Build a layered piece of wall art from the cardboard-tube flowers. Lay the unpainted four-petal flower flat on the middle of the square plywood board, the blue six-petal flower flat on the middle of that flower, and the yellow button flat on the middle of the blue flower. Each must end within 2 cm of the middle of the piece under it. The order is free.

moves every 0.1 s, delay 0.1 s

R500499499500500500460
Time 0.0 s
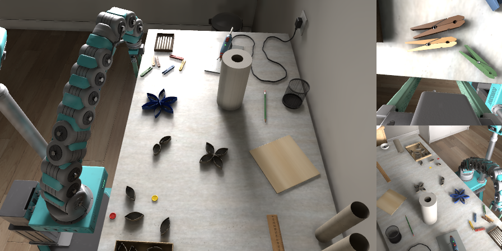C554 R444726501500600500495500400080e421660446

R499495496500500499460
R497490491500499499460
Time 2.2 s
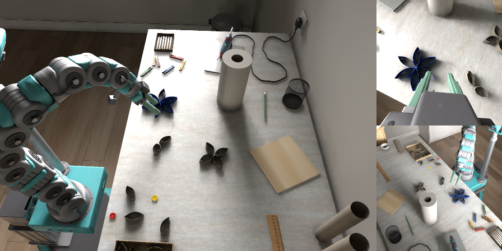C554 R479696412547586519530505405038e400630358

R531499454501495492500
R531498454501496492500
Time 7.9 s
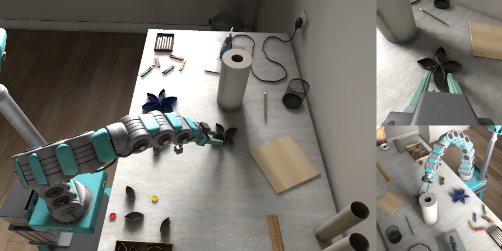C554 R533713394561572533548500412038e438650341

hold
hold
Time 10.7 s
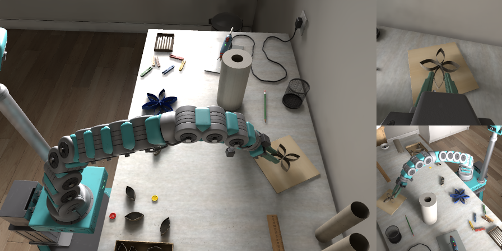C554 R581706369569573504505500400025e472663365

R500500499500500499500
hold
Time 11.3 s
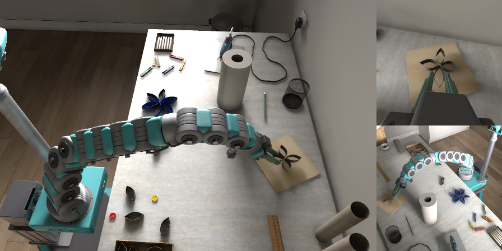C554 R582707369570571504505500400025e472664365

R502509499500500497500
R500506500
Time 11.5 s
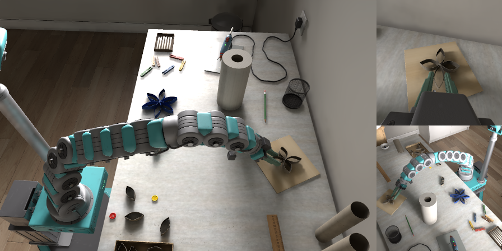C554 R583710369572570503505499400025e472665363

R499503500
R499501499
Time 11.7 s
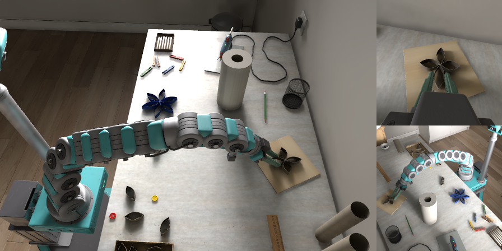C554 R583711369572569503505500400025e472665363

hold
hold
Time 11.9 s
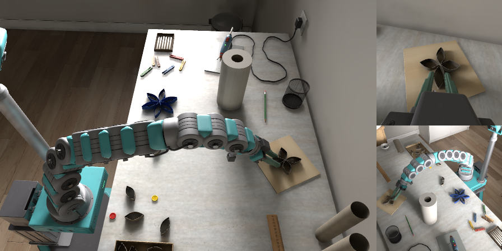C554 R583711369572569504505500400025e471665363

R499500499500500500513
hold
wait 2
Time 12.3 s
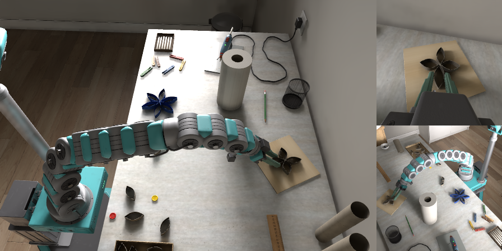C554 R583712369572569504505500400025e472665363

hold
R499498500
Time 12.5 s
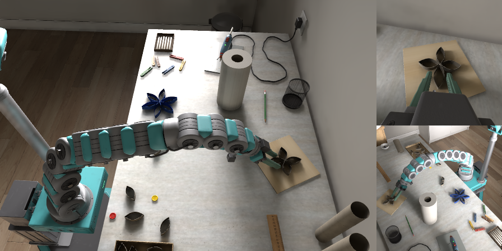C554 R583712369572569503505500400038e472665363

R499497500
R496492499
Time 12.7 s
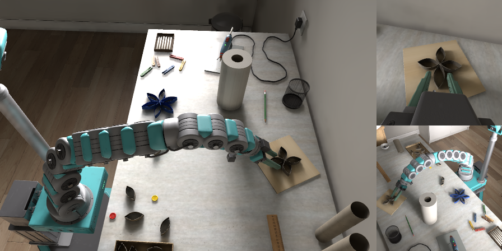C554 R583712369572569503505500400038e472665363

R492485499
R483476502
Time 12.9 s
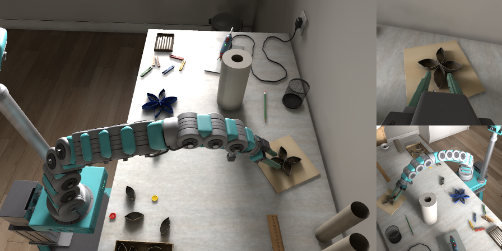C554 R583711369572569503505500400038e471665363

R473472507500499500500
R463475512500498500500
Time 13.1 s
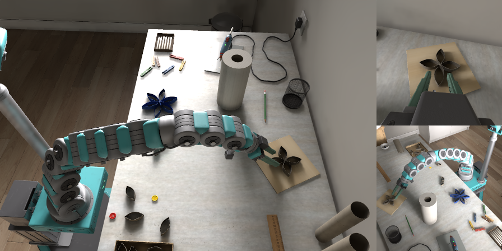C554 R580706370572569503505500400038e468661361

R456482516500498500500
R453490520501497501500
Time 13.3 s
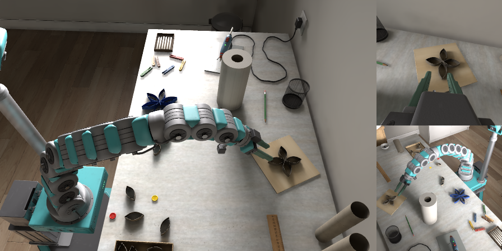C554 R570700373573569504507499400038e456652357

R452496522501497501500
R453499523500497502500
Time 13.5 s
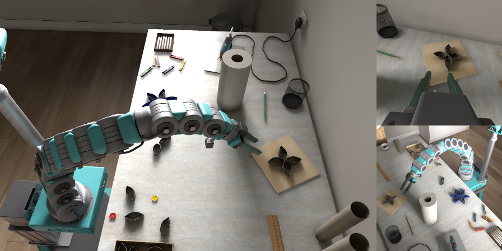C554 R559698378572569506509500400038e448647355

R453498524500496502500
R453499524501496501500e467489497
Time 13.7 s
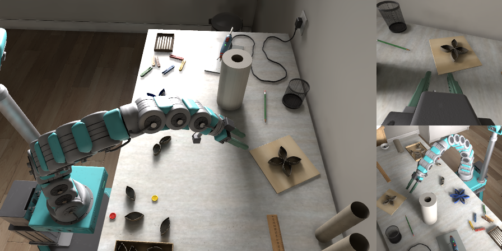C554 R549698383572569507511499401038e440643355

R452499523501496501500
R451500524500496502500
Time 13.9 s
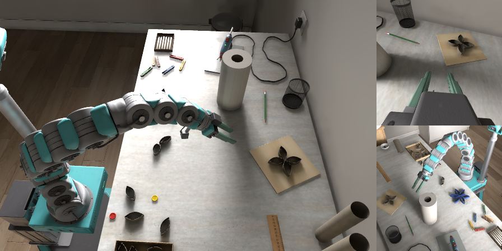C554 R539698389572569509514499401038e432641355

R452499524500496502500
R453500524501496502500
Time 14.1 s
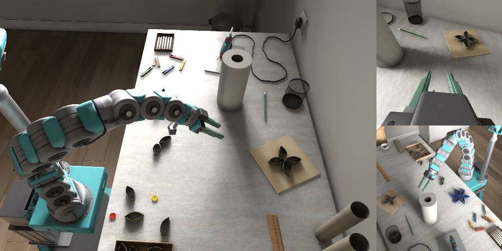C554 R531698392572569510515499401038e428640355

R453499524501496502500
R452499524500495502500
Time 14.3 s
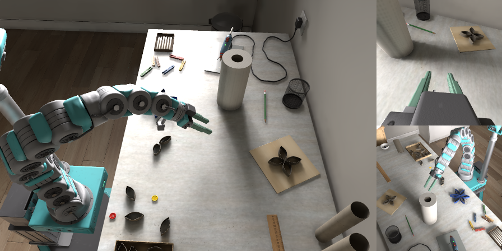C554 R518698399571570513519499402038e416637357

R452499524500495502500e470495501
R452499525501496502500e470496501
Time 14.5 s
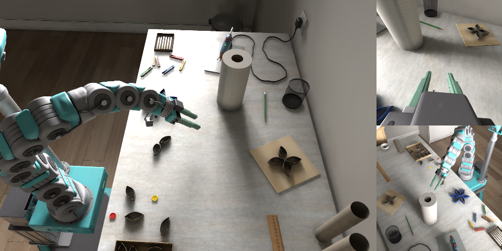C554 R510698403570570514521499402038e413636358

R453499525501496502500e471496504
R453499525500496501500e470496505
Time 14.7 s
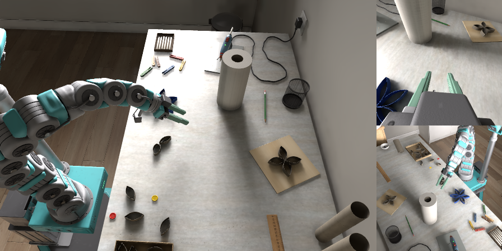C554 R500698408569570516524499403038e405635358

R452500524500496501500
R452501524500496502500
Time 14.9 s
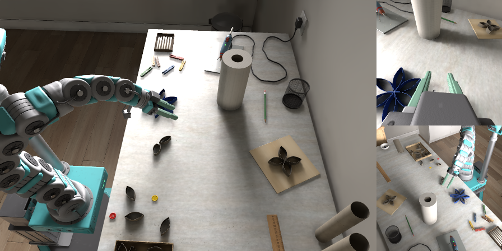C554 R490697413569570518526499404038e398634360

R453501525501497502500
R454504524501497502500
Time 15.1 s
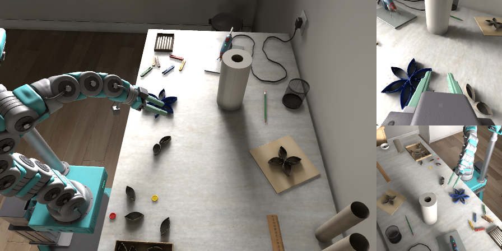C554 R479698419568571520529499404038e391634361

R455509523500497502500
R463515519
